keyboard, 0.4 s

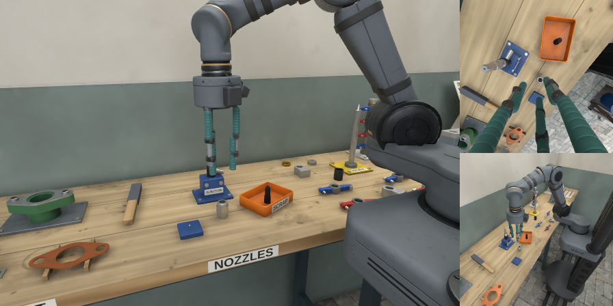R -28 225 588, 0 100 0, 100 0 4, 45. Base. Camera 354, -1 32 95, 100 2 0

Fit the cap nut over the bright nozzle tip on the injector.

> d4 f52 s13
